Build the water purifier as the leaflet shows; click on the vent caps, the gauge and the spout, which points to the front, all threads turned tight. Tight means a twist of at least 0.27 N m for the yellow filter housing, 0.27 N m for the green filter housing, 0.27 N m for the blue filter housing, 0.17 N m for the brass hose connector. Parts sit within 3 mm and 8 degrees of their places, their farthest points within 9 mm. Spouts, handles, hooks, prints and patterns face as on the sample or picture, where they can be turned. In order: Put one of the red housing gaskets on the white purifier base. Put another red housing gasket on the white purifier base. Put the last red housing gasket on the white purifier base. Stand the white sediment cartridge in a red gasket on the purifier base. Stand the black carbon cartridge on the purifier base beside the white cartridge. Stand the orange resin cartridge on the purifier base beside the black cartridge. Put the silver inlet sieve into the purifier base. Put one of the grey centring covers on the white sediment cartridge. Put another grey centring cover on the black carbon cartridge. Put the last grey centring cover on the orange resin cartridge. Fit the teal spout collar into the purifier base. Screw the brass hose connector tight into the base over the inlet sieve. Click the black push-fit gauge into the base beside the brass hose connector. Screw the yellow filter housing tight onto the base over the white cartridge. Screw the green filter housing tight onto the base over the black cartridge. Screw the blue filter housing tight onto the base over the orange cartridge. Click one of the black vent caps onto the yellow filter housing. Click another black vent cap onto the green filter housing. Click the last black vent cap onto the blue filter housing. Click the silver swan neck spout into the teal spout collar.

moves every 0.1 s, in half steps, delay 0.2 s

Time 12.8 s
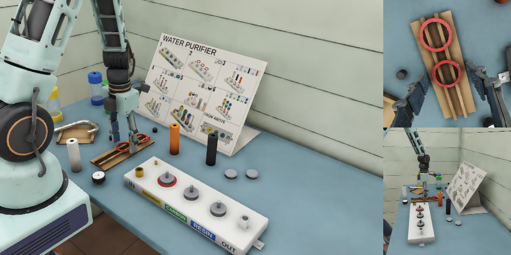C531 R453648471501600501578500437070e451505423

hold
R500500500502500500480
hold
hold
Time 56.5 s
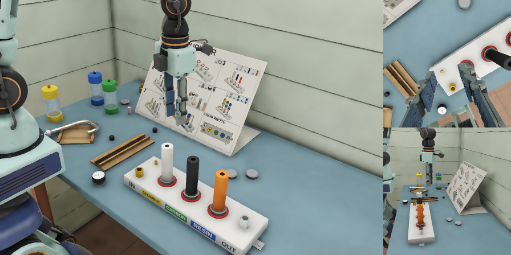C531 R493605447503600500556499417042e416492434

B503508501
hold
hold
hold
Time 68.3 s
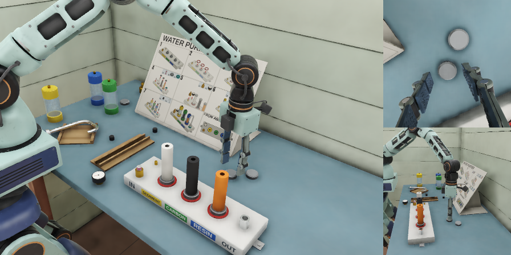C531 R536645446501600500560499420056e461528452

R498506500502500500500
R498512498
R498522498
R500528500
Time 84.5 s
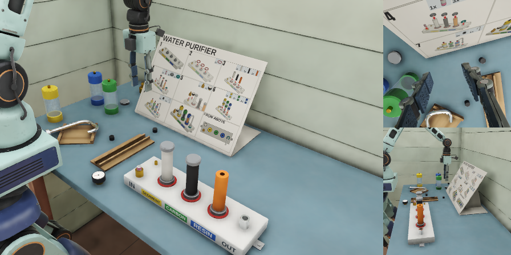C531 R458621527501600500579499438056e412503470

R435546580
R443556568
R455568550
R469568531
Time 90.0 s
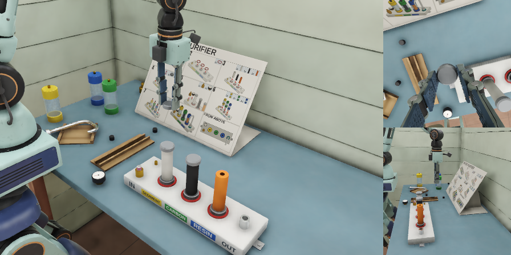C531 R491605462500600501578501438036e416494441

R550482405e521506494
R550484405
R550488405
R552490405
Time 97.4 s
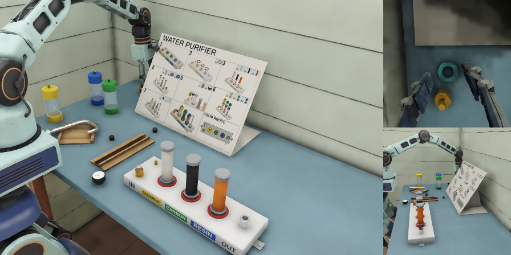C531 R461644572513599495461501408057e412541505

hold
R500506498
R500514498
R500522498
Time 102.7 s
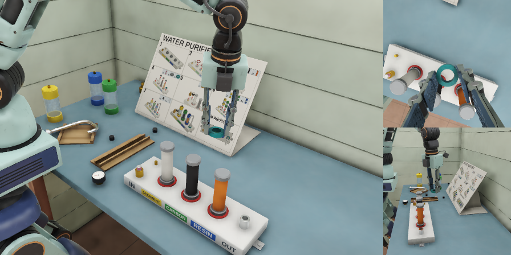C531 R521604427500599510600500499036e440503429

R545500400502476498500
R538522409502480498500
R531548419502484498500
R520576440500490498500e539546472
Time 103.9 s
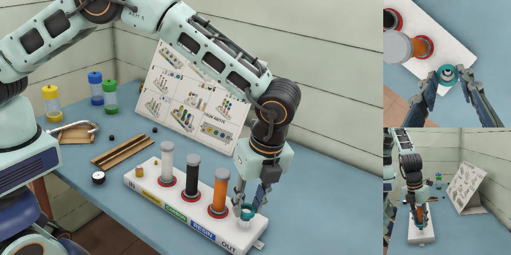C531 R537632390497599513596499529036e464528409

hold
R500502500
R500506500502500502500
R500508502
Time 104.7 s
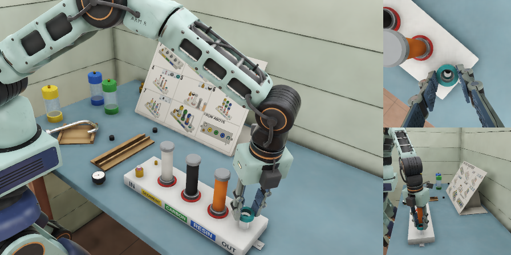C531 R537634390496599514596499529036e465530408

R500536500
R500530500
R500518500
R500508500
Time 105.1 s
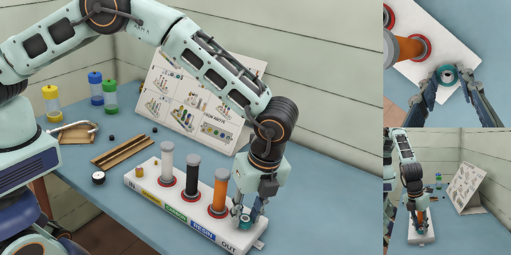C531 R537641390496599514596500529036e466532408

hold
R500500500
hold
R500500500500500500515
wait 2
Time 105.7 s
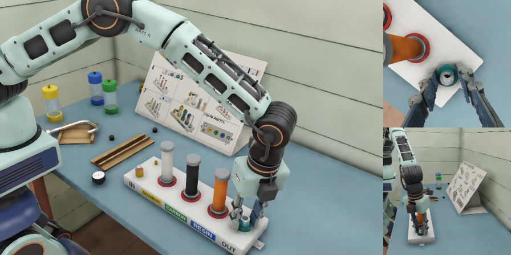C531 R537642390496599514596499529036e467533408

hold
R500496500
R500480500
R500458500
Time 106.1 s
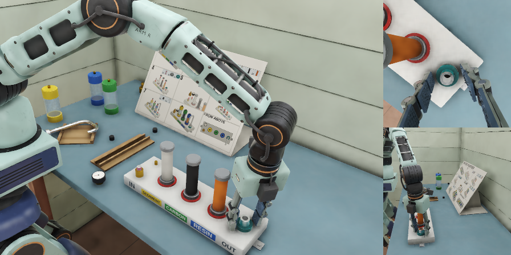C531 R537642390496599514596499529051e467533408

R498430500
R498408502
R493396505498500500500
R489394511498498500500
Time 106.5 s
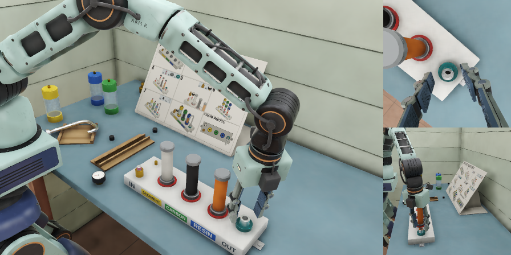C531 R537633390496599514596499529051e464529408

R475404524
R460420538498498500500
R444442559
R432466571
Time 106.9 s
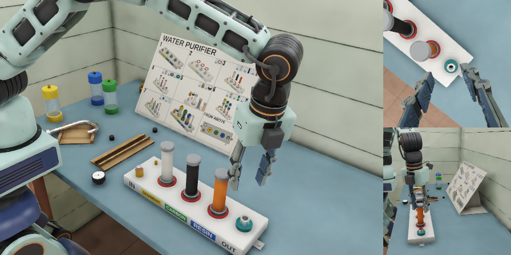C531 R534611392497599513596499530051e456518411

R427482581498498500500
R427490583
R427492587498498500500
R429494583
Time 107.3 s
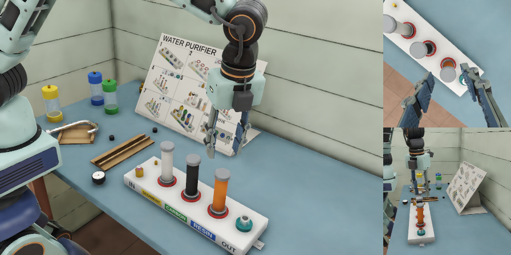C531 R520602407498599511595498531051e441504420

R429494585498498502500
R429496587498498502500
R430496589498498500500
R433496588498498500500
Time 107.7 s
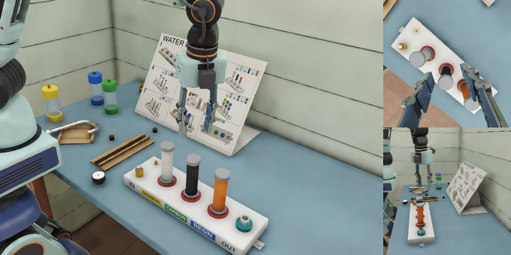C531 R505601426499600509595498532051e425496426

R433498588498498500500
R434500590498498502500
R436500590498498502500
R438500592498498500500
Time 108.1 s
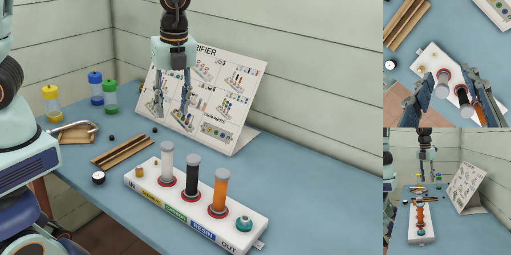C531 R488600448500600507594498533051e410491430

R440502594498498500500
R442502595
R444504595500498500500
R446504597498498500500
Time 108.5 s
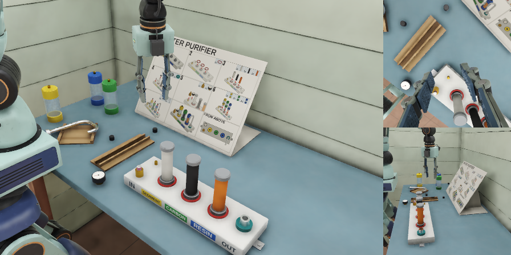C531 R474600469500600505594498534051e404490432

R447506601498498500500
R451508602
R457510600500498500500
R461512603
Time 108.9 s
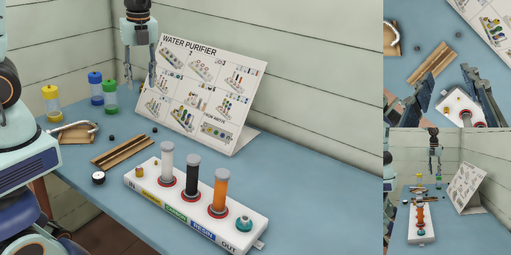C531 R464601488501600503594498535051e405491435

R465514607500498500500
R469516605
R473518608500500500500
R479520608500500500500
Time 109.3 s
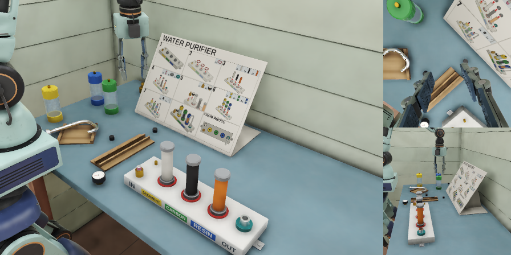C531 R456604511501600502593499537051e411493445

R485524609
R489526607
R493528606
R497532606
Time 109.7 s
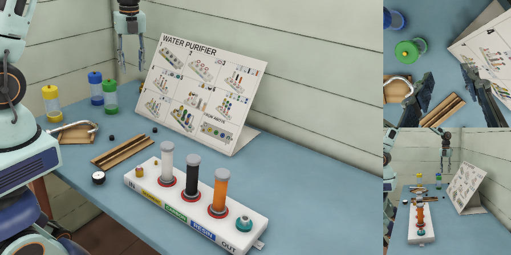C531 R451608535501600501593499537051e419501461

R501538605
R505544603
R508552599
R511558592
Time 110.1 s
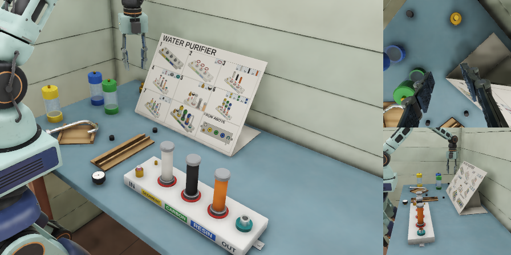C531 R450615558500600501593499537051e424515479

R512566574
R510572555
R509562531
R505544511
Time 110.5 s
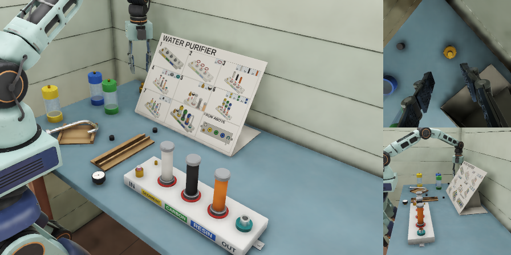C531 R451628578500600500593500537051e427535496

R504520500
hold
R502500500500500500500
hold
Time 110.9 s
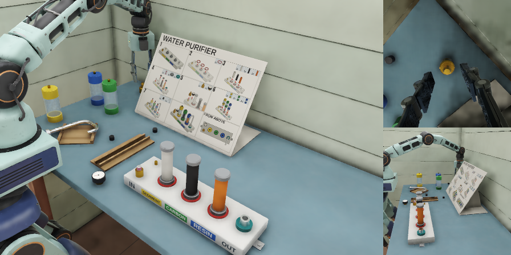C531 R452638582501600501593499537051e427543500

hold
R498506500
R498514500
R498528500
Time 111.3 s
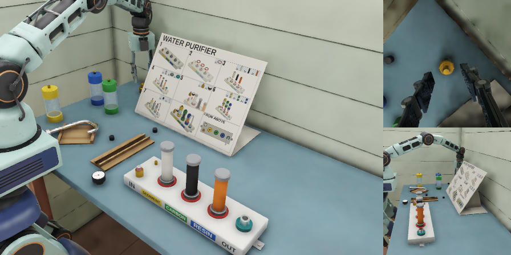C531 R453638582500600501593499537051e428544500

R500538500
R500540500
R500536500
R500526500
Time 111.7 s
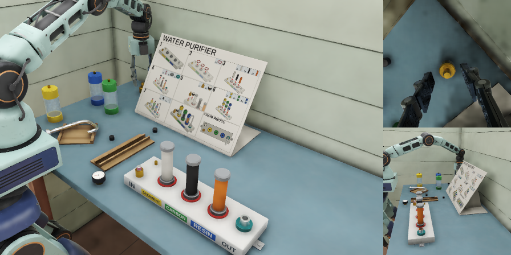C531 R452643582500600501593499537051e428546501

R500516500
R500506500
hold
hold
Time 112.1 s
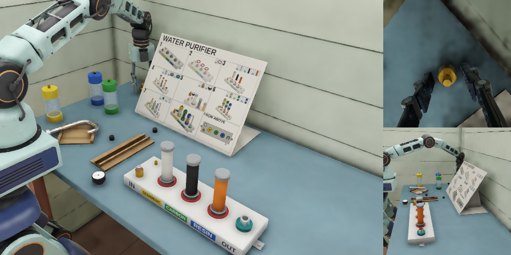C531 R452650582500600501593499537051e428549502

R502498500500500500469
hold
R500500500
hold
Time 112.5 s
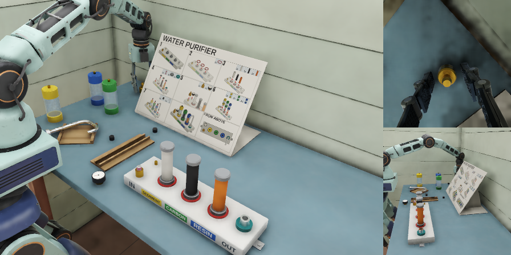C531 R452649582501600501593499537043e428549502

hold
hold
hold
hold
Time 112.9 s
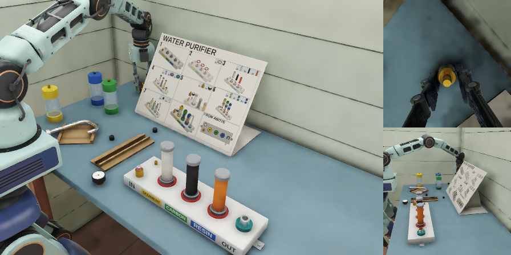C531 R452649582501600501593499537030e428549502

R500482500500498500500
R498460496500496500500
R496438477502490500500
R493428455504482502500
R491428431506470505500
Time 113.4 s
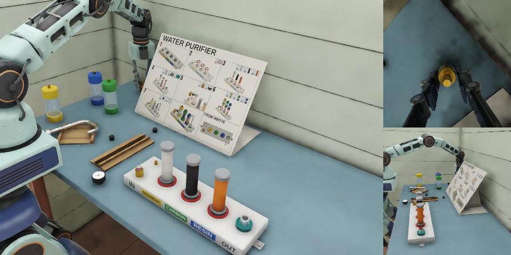C531 R452646581501600501592499538030e428546501

R491438417506462505500
R494448407510456505500
R494456403512452505500
R498462399514448505500
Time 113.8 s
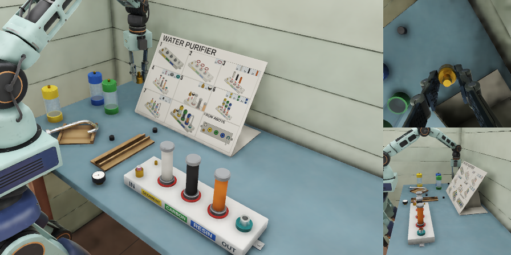C531 R450631568498600506582498556030e430525487

R502468400514446503500
R510474399514446501500
R514478399516446502500
R518482399516450502500
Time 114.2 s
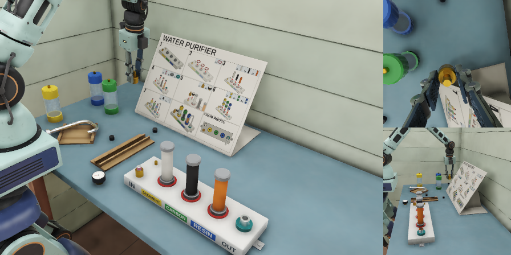C531 R450622543492598516551490586030e433506458

R523486396514452497500
R527492396511458495500
R529496398507464495500
R529498398500474496500
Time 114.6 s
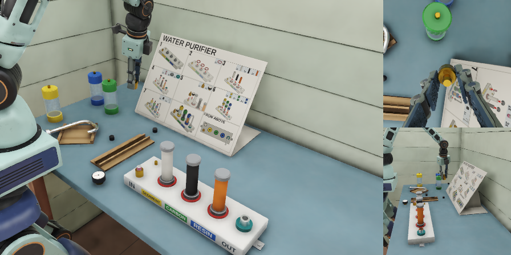C531 R454619523487597523520480596030e433501442

R531500399498484496500
R531504397494492495500
R531506397490498495500
R529508398489500493500
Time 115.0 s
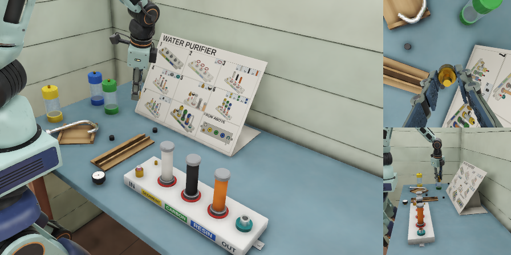C531 R460618501487596523500477597030e428497429

R527508396487500493500
R525510396485500492500
R521512394485500490500
R517512393485500490500
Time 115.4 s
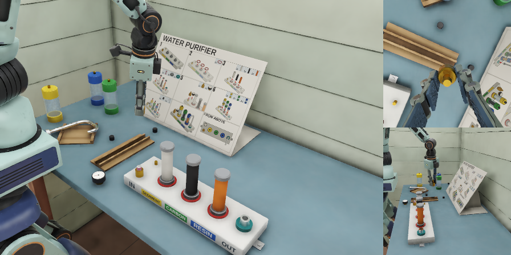C531 R466620475491599514498485599030e420494423

R513514395487500491500
R513518397489500493500
R509522398490500495500
R503528408492500495500
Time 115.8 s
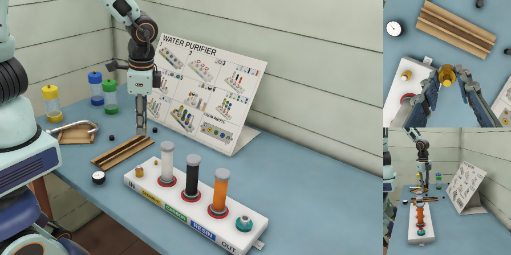C531 R470624451498600505497495600030e414492421

R501532428
R500534458
R502530484
R500518498498500500500
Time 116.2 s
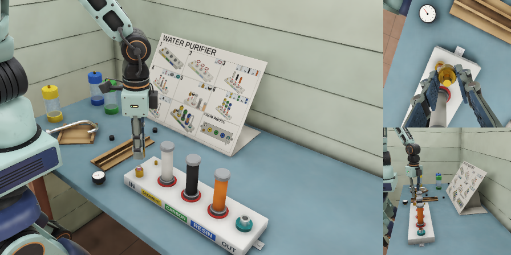C531 R470630433501600501497499600030e416493417

hold
hold
hold
R498504500
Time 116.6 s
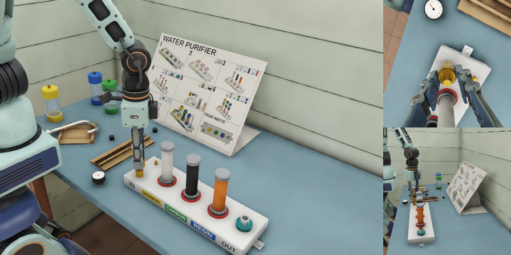C531 R470633432501600500497500600030e419494417

R498506500
R500506500498500500500
R500506500
R500508500
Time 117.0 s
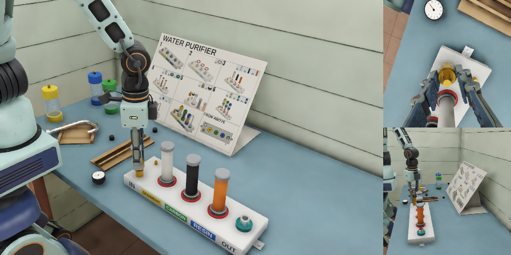C531 R470634432501600500497500600030e420494417

R500512500
R500516500
R500516500
hold
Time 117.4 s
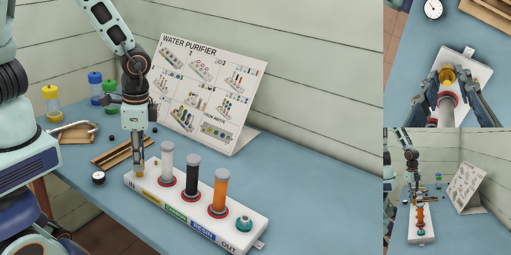C531 R470637432501600500497500600030e422495416

R498508500
hold
hold
R498506500500546500500
R500502500500592500500
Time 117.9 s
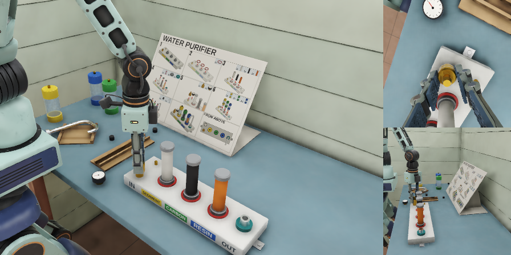C531 R470637432501600500497500600030e423495416

R500502500500608500500
R500502500500610500500
R500502500500612500500
R500502500500612500500
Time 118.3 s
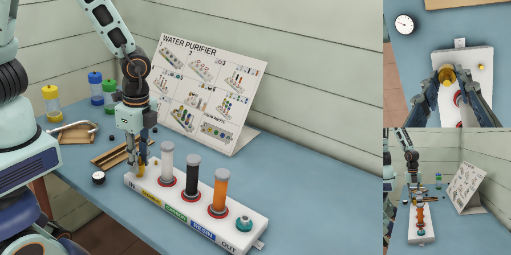C531 R470637432501600500565500576030e422495420

R500502500500610500500
R500502500500608500500
R500502500500608500500
R500502500500610500500
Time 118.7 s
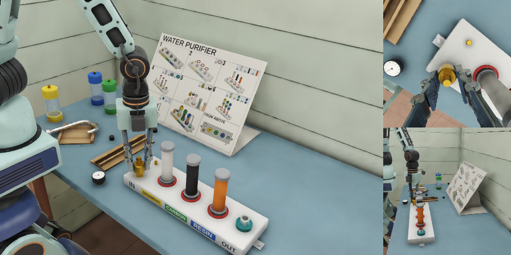C531 R470637432501600500600499503030e422494424

R502502500500612500500
R502502500500612500500
R502502500500610498500
R502502500500610498500
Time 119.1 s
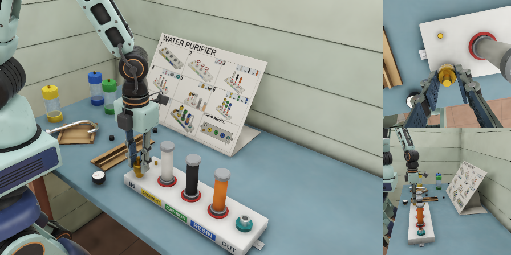C531 R470637432501600500577500436030e422494427

R502502500500610500500
R502502500500610500500
R502502498500610500500
R502502498500610500500
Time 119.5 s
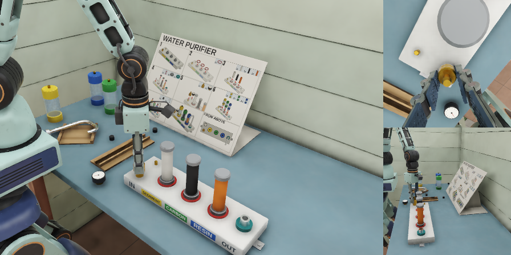C531 R470637432501600500506500400030e421494430

R500502498500610500500
R500502498500610500500
R500502498500610500500
R500502498500610500500
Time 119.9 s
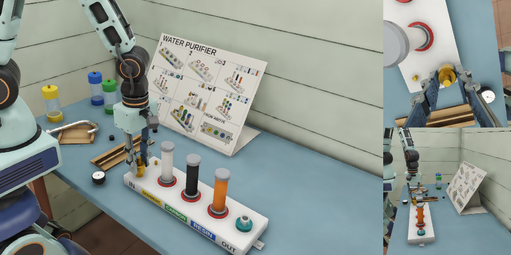C531 R470638433501600500423501436030e421495435

R500502498500610500500
R500502498500608500500
R500502498500608500500
R498502498500612500500
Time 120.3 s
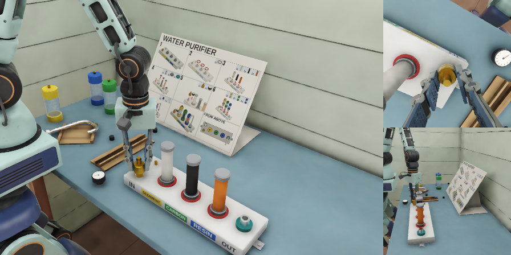C531 R470638433501600500400501502030e421495439

R498502498500612500500
R498502498500610500500e504506523
R498502500500610500500
R498502500500610500500
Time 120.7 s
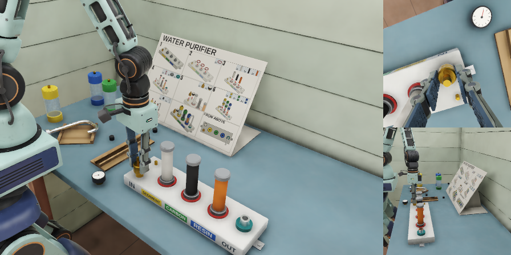C531 R470638433501600500434501575030e420496444

R498504500500610500500
R498504500500604500500e500520556
R498502500500564500500
hold
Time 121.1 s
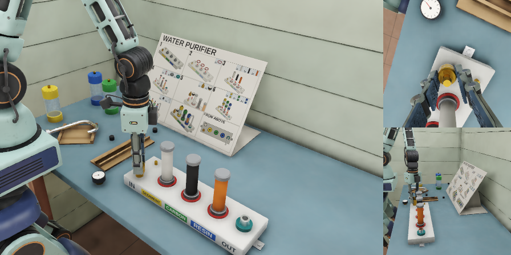C531 R470638432501600500510500600030e420497451

hold
hold
R498504500500500500514
hold
